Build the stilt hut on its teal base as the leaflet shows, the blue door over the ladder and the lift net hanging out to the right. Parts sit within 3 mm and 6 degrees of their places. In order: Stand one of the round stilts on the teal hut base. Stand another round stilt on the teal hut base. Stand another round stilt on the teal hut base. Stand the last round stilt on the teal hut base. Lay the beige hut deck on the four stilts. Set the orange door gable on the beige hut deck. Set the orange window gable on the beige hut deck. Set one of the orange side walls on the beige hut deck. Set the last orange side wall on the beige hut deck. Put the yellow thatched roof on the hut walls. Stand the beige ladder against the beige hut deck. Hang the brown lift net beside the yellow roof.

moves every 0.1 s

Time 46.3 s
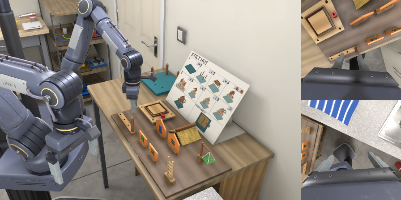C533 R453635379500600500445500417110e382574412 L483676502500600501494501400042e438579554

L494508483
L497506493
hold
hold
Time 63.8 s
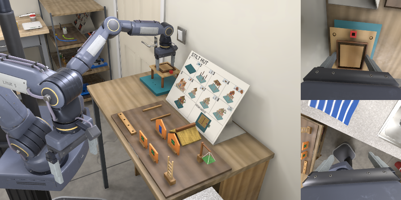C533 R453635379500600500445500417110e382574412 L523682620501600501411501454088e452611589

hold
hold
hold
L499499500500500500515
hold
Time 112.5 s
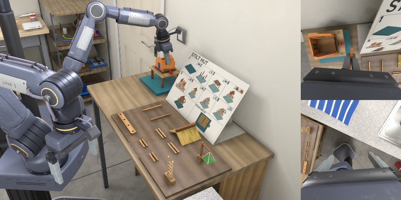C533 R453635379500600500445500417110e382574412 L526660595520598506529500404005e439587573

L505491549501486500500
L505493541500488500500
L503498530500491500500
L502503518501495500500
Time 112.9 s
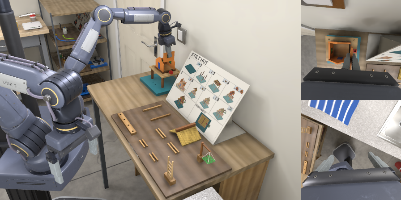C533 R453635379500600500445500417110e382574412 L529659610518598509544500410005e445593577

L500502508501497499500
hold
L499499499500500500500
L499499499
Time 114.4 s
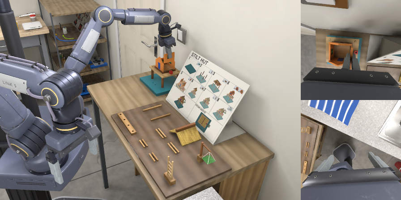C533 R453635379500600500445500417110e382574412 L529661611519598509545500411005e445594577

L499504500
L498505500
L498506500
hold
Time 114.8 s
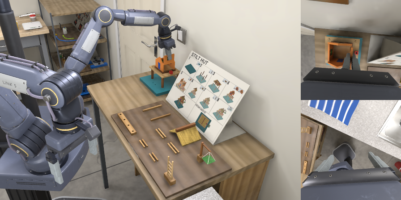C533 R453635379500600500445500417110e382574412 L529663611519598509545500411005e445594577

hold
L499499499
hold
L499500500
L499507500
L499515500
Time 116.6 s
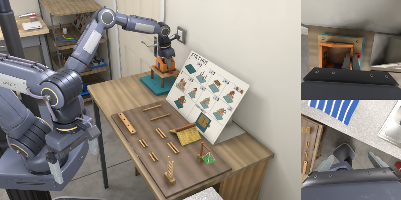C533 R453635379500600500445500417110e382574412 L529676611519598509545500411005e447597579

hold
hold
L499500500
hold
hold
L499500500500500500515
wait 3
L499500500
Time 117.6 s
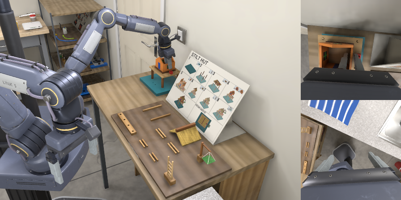C533 R453635379500600500445500417110e382574412 L529677611519598509545500411020e447597579

hold
hold
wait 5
L499487499
L499475498500500500520
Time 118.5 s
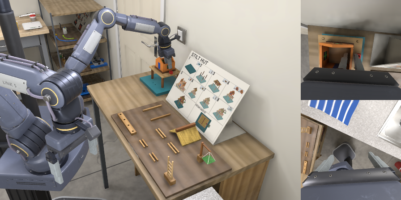C533 R453635379500600500445500417110e382574412 L529675611519598509545500411020e447596579

L499466493
L498465484
L497479468501500499500
L497495453
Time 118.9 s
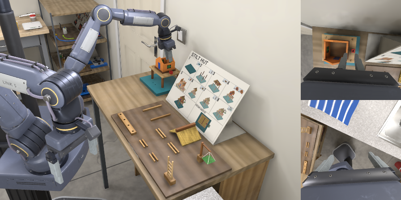C533 R453635379500600500445500417110e382574412 L528663604519598510545500411030e444591575

L497505444500500499500
L497508445500500499500
L498509444500500499500e496492489
L499509445501500499500
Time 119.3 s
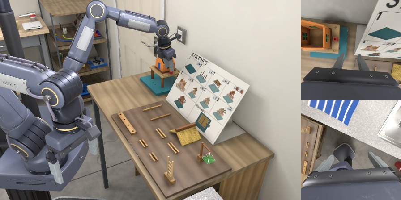C533 R453635379500600500445500417110e382574412 L527666581521597511545500411040e440586569

L500510445
L501510444500501499500
L502510446500500498500
L503510446
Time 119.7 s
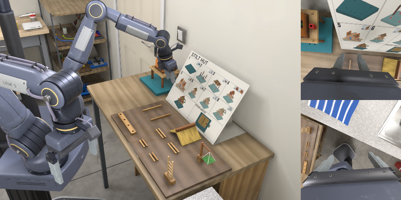C533 R453635379500600500445500417110e382574412 L528670557522597512545500411040e443584563

L505509445500500499500
L506510445500501499500
L507510446501501498500
L507510447
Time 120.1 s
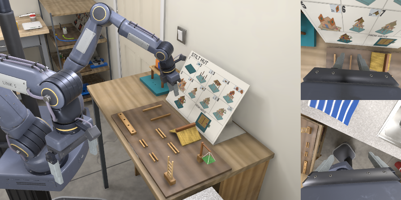C533 R453635379500600500445500417110e382574412 L531675534524596512545500411040e450586554

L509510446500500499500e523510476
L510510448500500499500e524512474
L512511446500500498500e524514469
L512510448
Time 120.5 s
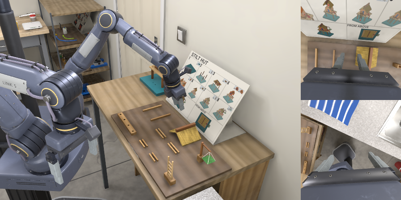C533 R453635379500600500445500417110e382574412 L535680511526596513545500411040e460590542

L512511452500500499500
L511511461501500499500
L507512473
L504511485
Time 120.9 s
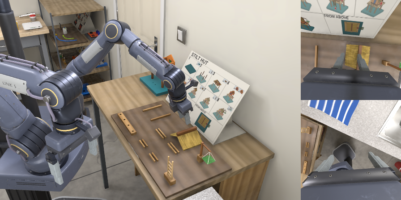C533 R453635379500600500445500417110e382574412 L540685494526595515545501411040e467597529

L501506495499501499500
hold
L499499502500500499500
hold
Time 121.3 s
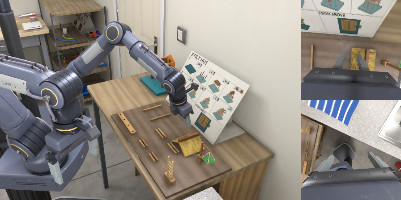C533 R453635379500600500445500417110e382574412 L540686492527595514545500410040e468598528

L499500500
L499499499
L500493492
L501488483
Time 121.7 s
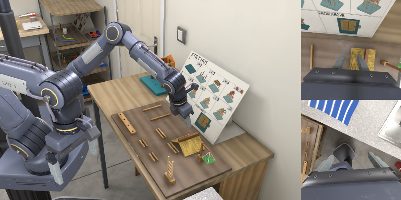C533 R453635379500600500445500417110e382574412 L540685491528595514545500411040e468598527

L502492470
L502499463
L501506470
L501509482
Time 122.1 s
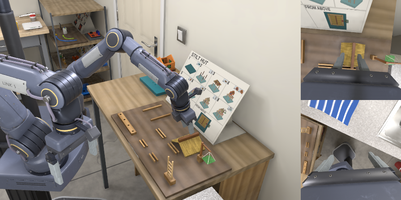C533 R453635379500600500445500417110e382574412 L541685477527595514545501410040e470602518

L500506494
hold
hold
hold
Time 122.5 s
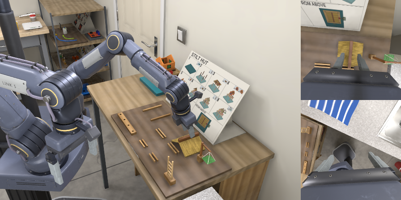C533 R453635379500600500445500417110e382574412 L542686475528595514545500411040e471603516

hold
hold
L499500502
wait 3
L499506502
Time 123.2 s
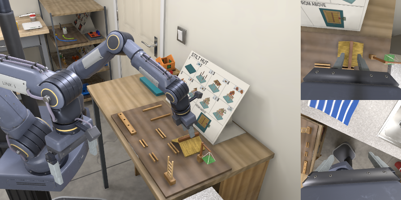C533 R453635379500600500445500417110e382574412 L542687476528595514545500411040e471603516

L499513502
L499515502
L499511501
L499506501
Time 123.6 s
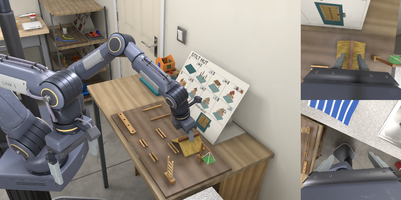C533 R453635379500600500445500417110e382574412 L542693476528595514545500411040e472605516

hold
hold
L499499501499500500460
hold
hold
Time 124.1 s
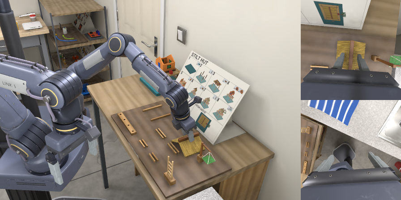C533 R453635379500600500445500417110e382574412 L542693476528595513545500411036e472605516

hold
hold
hold
hold
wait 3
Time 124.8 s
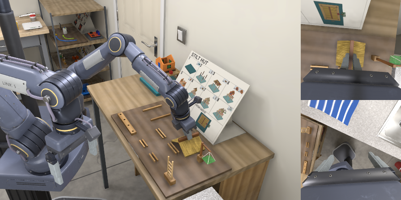C533 R453635379500600500445500417110e382574412 L542693476528595513545500411011e472605516

L499490501
L499479502e497494507
L497465506
L496457513
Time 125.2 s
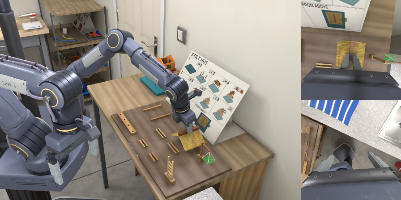C533 R453635379500600500445500417110e382574412 L541683477528595513545499411011e470602519

L492458526
L488467539
L486478548
L485484552
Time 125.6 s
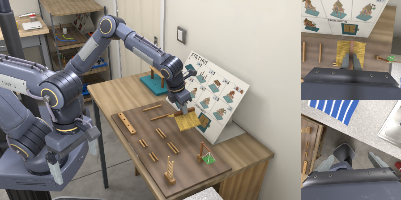C533 R453635379500600500445500417110e382574412 L537670494528595513545499410011e462592530

L486487553
L486488553
L487488553
L488487554
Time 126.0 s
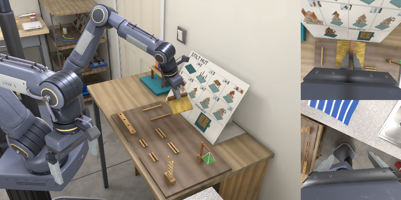C533 R453635379500600500445500417110e382574412 L531665517528595513545499410011e452584545

L488487555
L489488554e477494527
L490488553500499500500
L491488554
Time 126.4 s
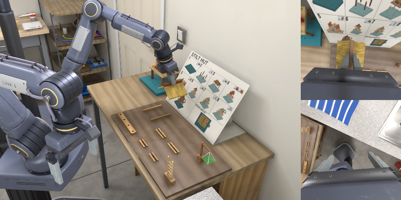C533 R453635379500600500445500417110e382574412 L528660540528595513545499411011e442581556

L492487555
L492488555
L493488554
L494487554
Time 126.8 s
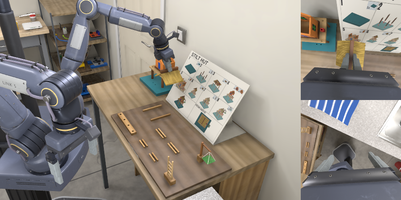C533 R453635379500600500445500417110e382574412 L525654566528595513545499411011e432580563

L495488554
L495488555
L496488554
L496488554500499500500
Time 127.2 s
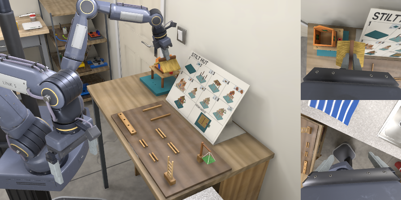C533 R453635379500600500445500417110e382574412 L524650587528595513545499411011e431581566

L497489553
L498489554
L498490554
L498495553
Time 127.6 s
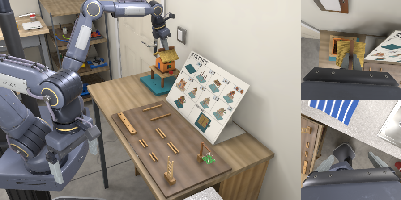C533 R453635379500600500445500417110e382574412 L523646610527595513546499411011e435584571

L499509542
L499522529
L499523514
L499517504
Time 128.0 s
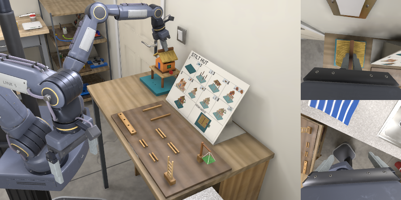C533 R453635379500600500445500417110e382574412 L524655621527595513546499411011e439589576

L498509500
hold
hold
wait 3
L500498498
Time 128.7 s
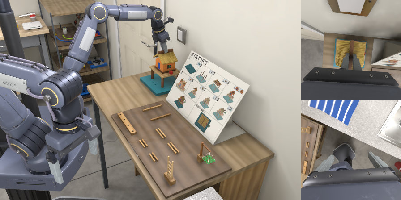C533 R453635379500600500445500417110e382574412 L523656621527595513546499411011e439589576

hold
L499499498
hold
hold
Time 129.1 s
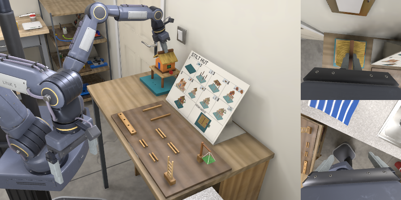C533 R453635379500600500445500417110e382574412 L524656620527595513546499411011e439589576

L499502500
L499504499
L499505499
L499504500501500499500
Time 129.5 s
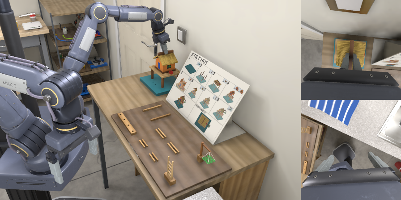C533 R453635379500600500445500417110e382574412 L524658620528595514546499411011e439589576

L498504500
L498504500
hold
hold
hold
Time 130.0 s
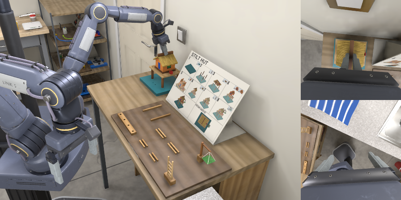C533 R453635379500600500445500417110e382574412 L523659620528595514546500411011e439589576

L499500499500500500523
hold
hold
hold
hold
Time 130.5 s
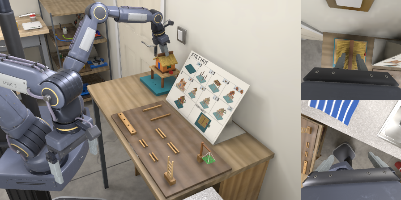C533 R453635379500600500445500417110e382574412 L524660620528595514546500411034e439589576

hold
hold
hold
L499487499500500500526
L499477495
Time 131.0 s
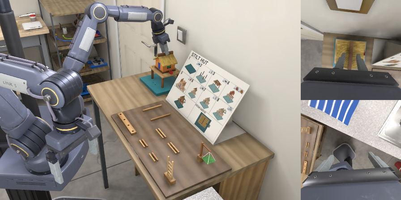C533 R453635379500600500445500417110e382574412 L524656620528595514546500411034e439589576

L499475478500500499500
L498479460501500499500
L498489449501500499500
L498499445501500498500
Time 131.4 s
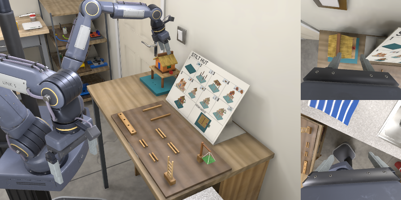C533 R453635379500600500445500417110e382574412 L523650603529594515546500411060e433583570

L498505443
L498506444500500499500e489492492
L498506444500500498500e492494493
L498505444501501498500e495495492
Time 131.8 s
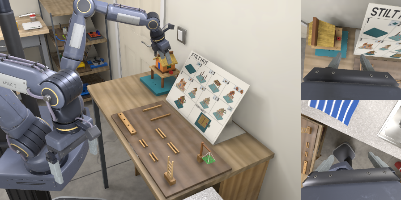C533 R453635379500600500445500417110e382574412 L523653578532593516546500411060e428579566

L498505444
L498505444500500499500
L498506444500500498500
L499506445
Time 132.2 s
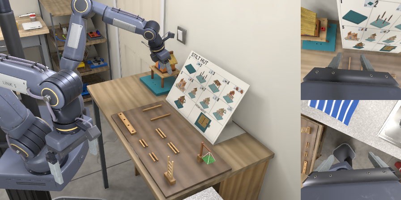C533 R453635379500600500445500417110e382574412 L522655554534593517546500411060e429578562

L499506444501500499500
L498506444501500499500
L498506444501500498500
L498506444
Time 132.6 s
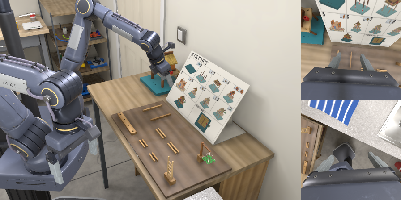C533 R453635379500600500445500417110e382574412 L522658530536592519546500411060e435578556

L498506443500501498500
L498506444500501498500
L498506445501500498500
L498506444
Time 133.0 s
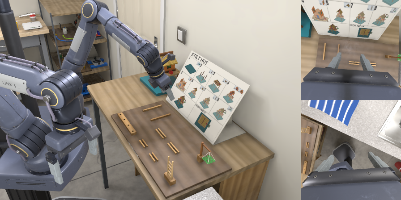C533 R453635379500600500445500417110e382574412 L521661506538590520545500411060e443579545

L498506445500500499500
L498506446500501498500e520510468
L498506446501501498500
L498506445501500498500
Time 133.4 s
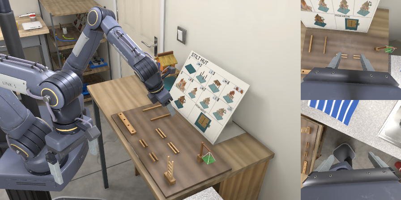C533 R453635379500600500445500417110e382574412 L520664482540589520545500411060e452583531

L499505445
L499506444500500498500
L498506445500501498500
L498506446501501498500
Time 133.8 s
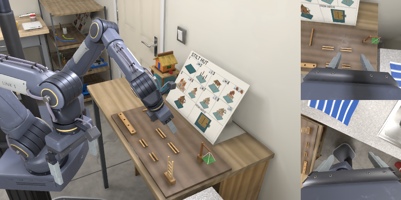C533 R453635379500600500445500417110e382574412 L520667458542588521545500411060e456590512

L498506445
L498507445500500498500e505530454
L498507450500500498500e503531458
L499508457500500498500
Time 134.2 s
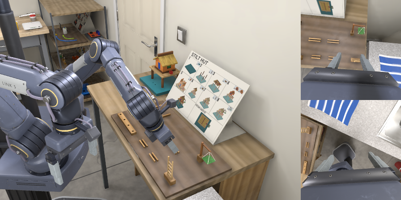C533 R453635379500600500445500417110e382574412 L519670435543587522545500411060e458602493

L499509470
L499509483500501499500
L499505494
L499501499
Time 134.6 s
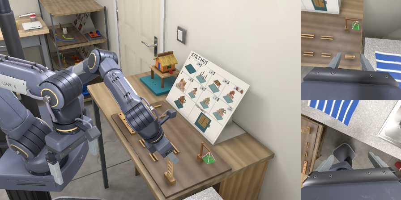C533 R453635379500600500445500417110e382574412 L519673428544587522545500411060e457609484

hold
hold
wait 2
L499499503
hold
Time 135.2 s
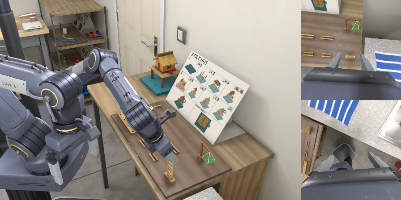C533 R453635379500600500445500417110e382574412 L519673429544587522545500410060e457609484

hold
hold
L498510501
L498520501
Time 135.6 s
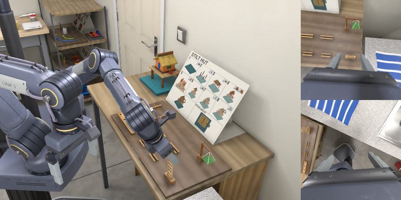C533 R453635379500600500445500417110e382574412 L519676429544587522545500410060e458609484

L499522501
L500516501
L499508501
hold
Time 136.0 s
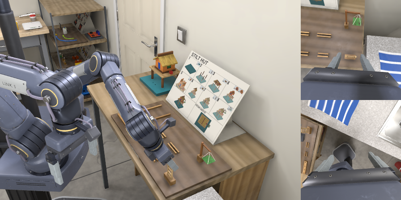C533 R453635379500600500445500417110e382574412 L519682429544587522545500410060e459611484

hold
L499499501500499500460
L499499501500499500460
L499499501500500500460
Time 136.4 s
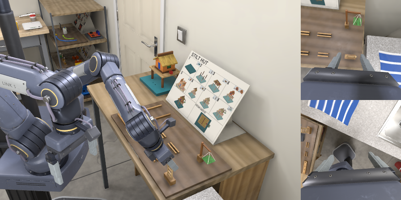C533 R453635379500600500445500417110e382574412 L519682429544587523545500411060e459612483

hold
L499499502500500500460
L499499501500500500460
hold
hold
